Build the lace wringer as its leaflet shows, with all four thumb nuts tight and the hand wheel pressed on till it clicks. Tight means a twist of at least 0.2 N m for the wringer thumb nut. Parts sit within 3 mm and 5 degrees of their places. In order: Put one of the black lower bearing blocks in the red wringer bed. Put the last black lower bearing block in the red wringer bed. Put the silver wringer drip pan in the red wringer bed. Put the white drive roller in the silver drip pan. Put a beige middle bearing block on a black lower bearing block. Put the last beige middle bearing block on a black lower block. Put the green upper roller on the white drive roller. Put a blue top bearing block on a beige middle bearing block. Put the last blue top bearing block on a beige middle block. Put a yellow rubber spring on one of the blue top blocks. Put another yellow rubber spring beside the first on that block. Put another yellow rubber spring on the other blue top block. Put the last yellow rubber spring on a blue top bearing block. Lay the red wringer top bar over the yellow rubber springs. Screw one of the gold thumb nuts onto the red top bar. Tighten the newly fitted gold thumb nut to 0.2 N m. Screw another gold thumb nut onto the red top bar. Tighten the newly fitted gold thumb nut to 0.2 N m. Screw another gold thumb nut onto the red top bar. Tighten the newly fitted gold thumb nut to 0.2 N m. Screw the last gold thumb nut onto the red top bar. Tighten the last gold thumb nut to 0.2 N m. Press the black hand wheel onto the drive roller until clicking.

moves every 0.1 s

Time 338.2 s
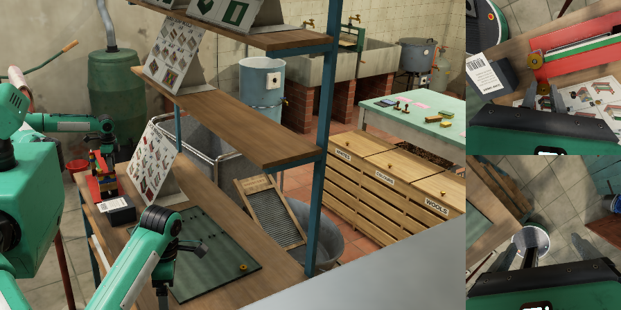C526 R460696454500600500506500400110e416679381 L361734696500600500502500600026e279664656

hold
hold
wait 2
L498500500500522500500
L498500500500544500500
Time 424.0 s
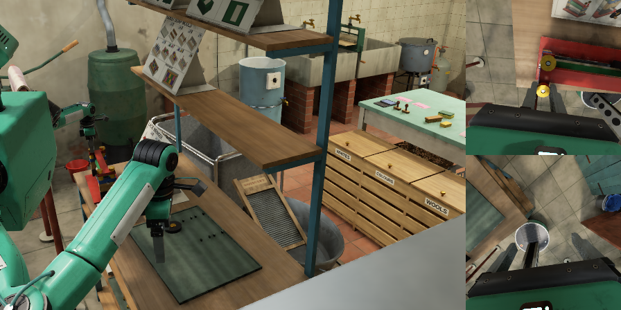C526 R460656454500600500506500400110e416639381 L325736747500600500538500407024e300668657

hold
hold
L498499499500506500500
L498499499500510500500
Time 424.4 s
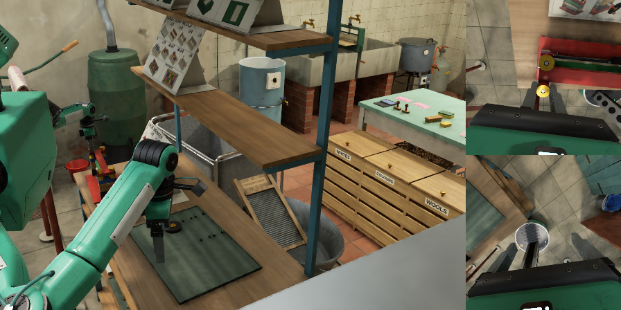C526 R460656454500600500506500400110e416639381 L325736746500600500532500405024e300668657

L498499499500508500500
hold
hold
L498499500500506500500
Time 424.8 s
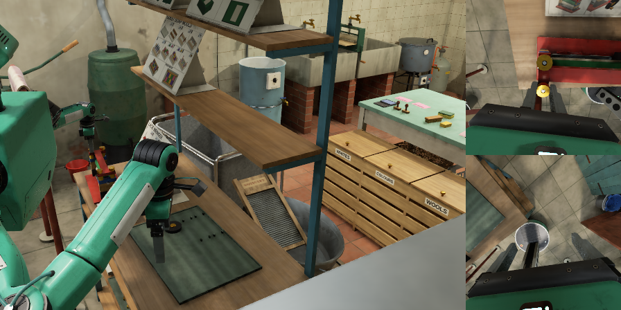C526 R460656454500600500506500400110e416639381 L325736746500600500528500404024e300668657

L498499500500510500500
L498499500500508500500
hold
hold
L499499499500500500500
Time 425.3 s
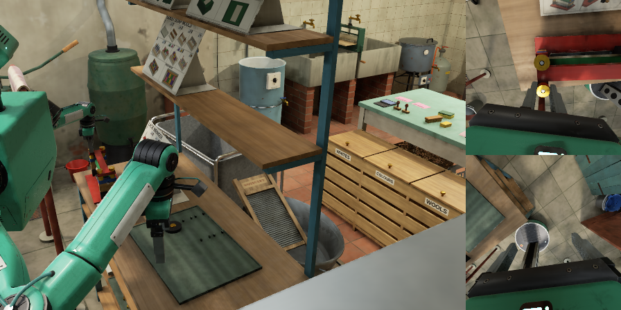C526 R460656454500600500506500400110e416639381 L325736746500600500521500402024e300668657

hold
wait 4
L499499499
hold
L499499499500500500514
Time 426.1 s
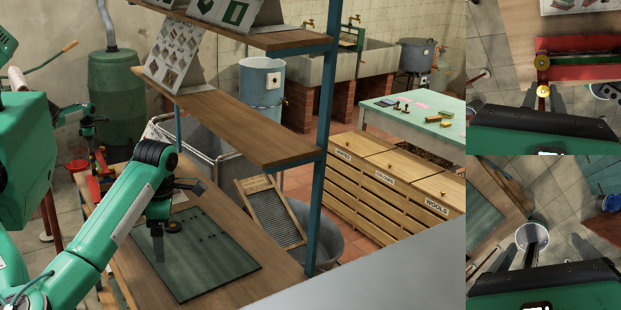C526 R460655454500600500506500400110e416639381 L325736746500600500521500402024e300668657

L499499499500500500512
hold
hold
hold
L499491498500501500500
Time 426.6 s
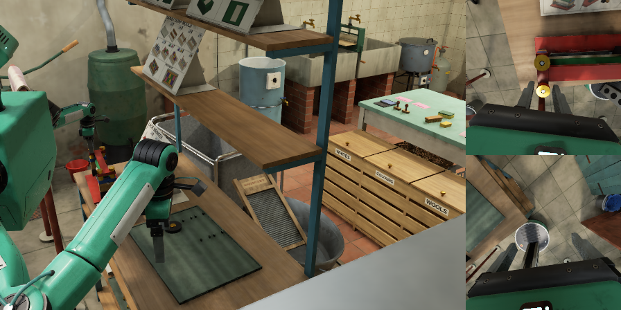C526 R460655454500600500506500400110e416639381 L325736746500600499521499402036e300668657

L500479498501502500500
L509474490501501498500
L522478477501500495540
L531486467501499492540
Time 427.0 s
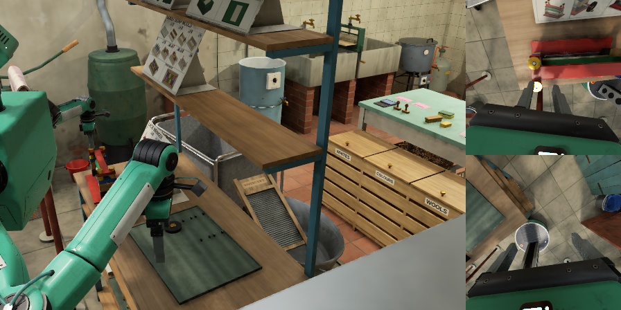C526 R460655454500600500506500400110e416639381 L330727742503600501519500402036e294668654

L536494462501499491540
L538500461501500491540
L539501461501500491540
L539501462501499491540
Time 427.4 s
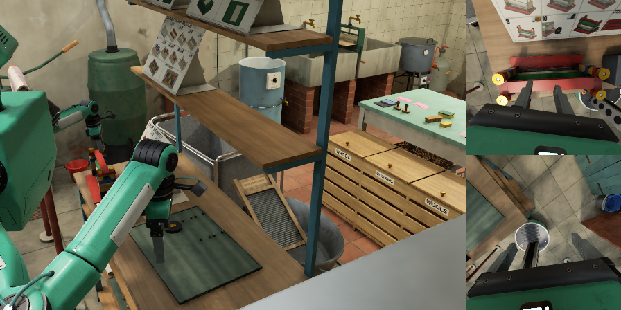C526 R460656454500600500506500400110e416639381 L344726727514599503520500402042e289677643

L539501462501499491533
L539500461502500490500
L538500461502500490500
L538500461501499491500
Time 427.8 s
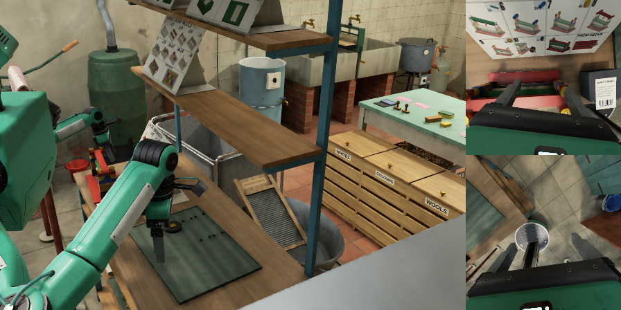C526 R460655454500600500506500400110e416639381 L363726709529595507521501402086e289687633

L538500461501499491500
L538500461501500491500
L538500462501500491500
L537500463502499491500
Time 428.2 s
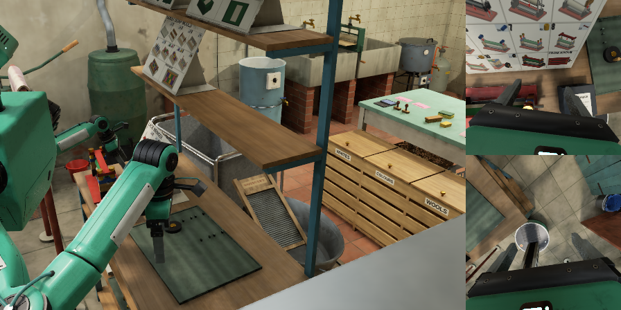C526 R460656454500600500506500400110e416639381 L381727692541591509522500403086e291695624

L537502462502499491500
L537505462502500491500
L536507463501500491500
L535510464501500491500
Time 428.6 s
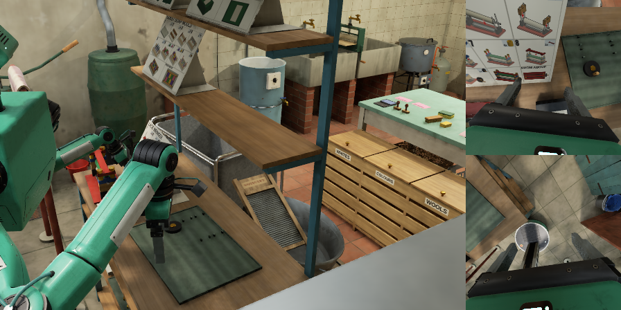C526 R460656454500600500506500400110e416639381 L398729676552584512523500403086e296704614

L535513465502499492500
L534516465502499492500
L533518465502500492500e518518466
L533520466502500492500
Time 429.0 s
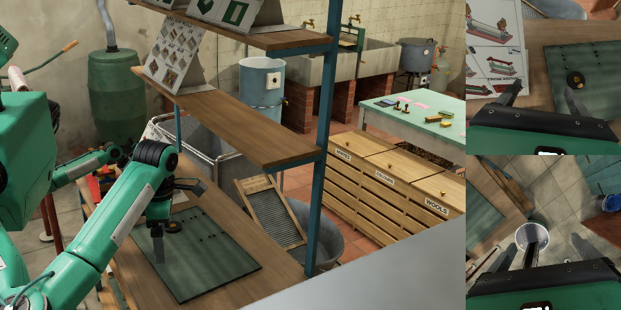C526 R460656454500600500506500400110e416639381 L413736660562577516524500403086e303712600

L532522467502499492500
L531522467501499492500
L532522467501500492500
L530522468502500493500
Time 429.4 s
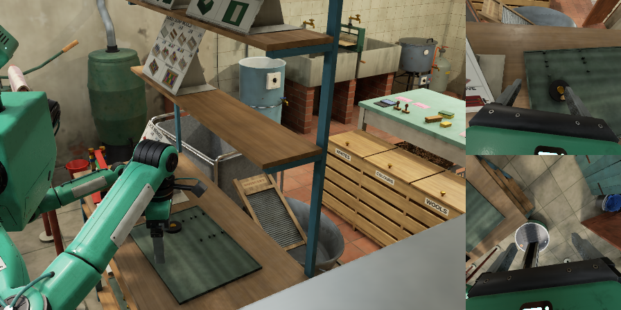C526 R460656454500600500506500400110e416639381 L428746646570569518525500403086e311717585

L529521470502499493500
L524517475501499494500
L517512482501500496500e513503481
L509506490
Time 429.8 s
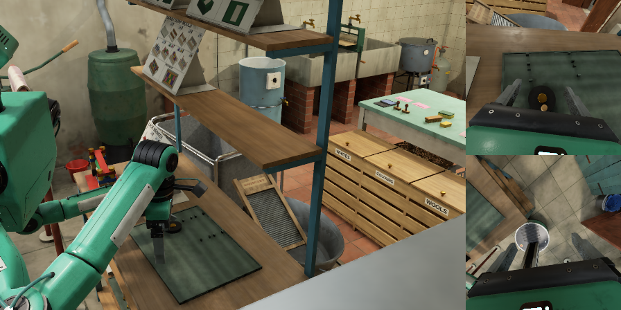C526 R460656454500600500506500400110e416639381 L439754634576562520526500403086e318719575

L502502497500500499500
hold
L498500501
hold
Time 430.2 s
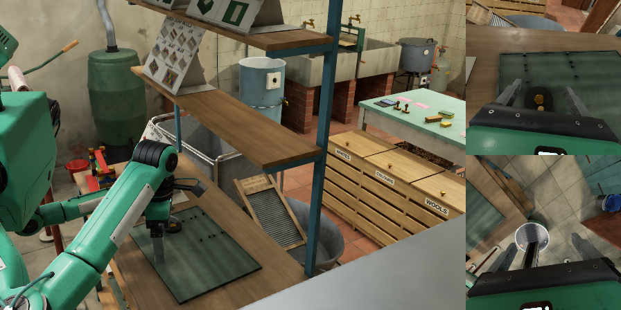C526 R460656454500600500506500400110e416639381 L440755633576561520526500403086e318719573

hold
hold
L499500502
hold
hold
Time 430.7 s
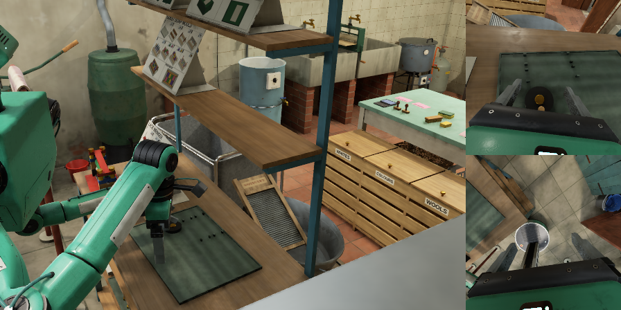C526 R460656454500600500506500400110e416639381 L440755634576562520526500403086e318719574

hold
L499501500
L496509500
L493518499
L494523499
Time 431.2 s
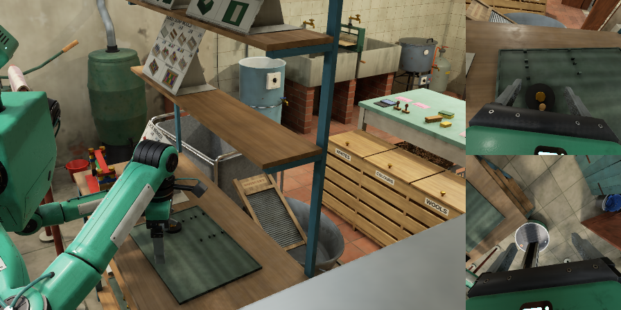C526 R460656454500600500506500400110e416639381 L439759633576562520526500403086e317719574

L497524500
L499520501
L500514501
L499506500
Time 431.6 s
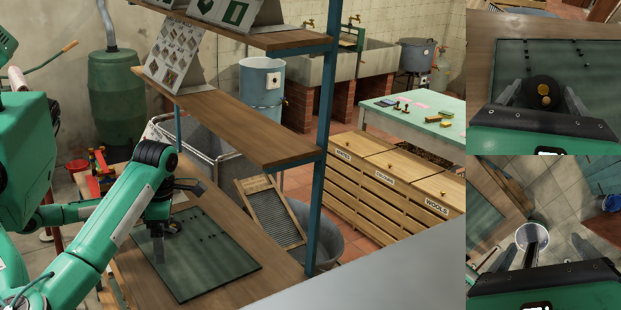C526 R460656454500600500506500400110e416639381 L439768633576562520526500403086e317719576

L499501500
hold
L499499501500500500460
L499499501500500500460
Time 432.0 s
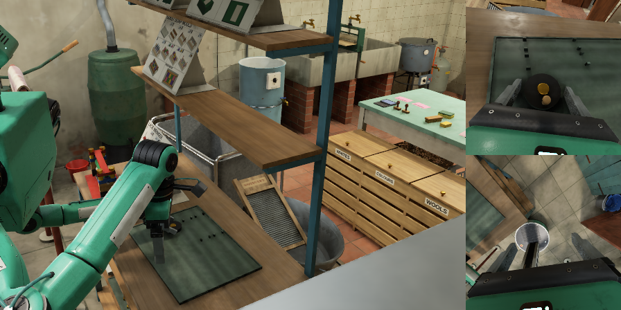C526 R460656454500600500506500400110e416639381 L439769633576562520526500403085e317719576

L499499501500500500460
L499500500500500500490
L499499500500500500490
L499499500500500500490
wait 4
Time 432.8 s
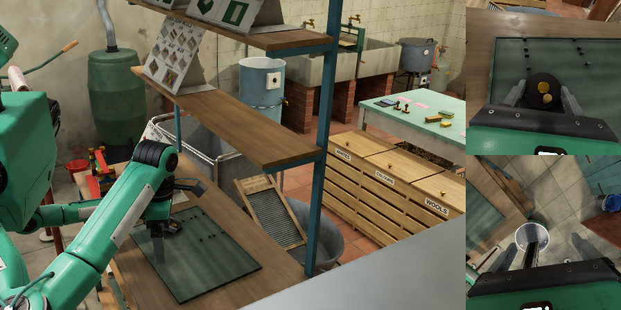C526 R460656454500600500506500400110e416639381 L439769633576562520526500403069e317719576

L499490501
L499479501
L499466500e501500494
L498456500500501500500e502501495
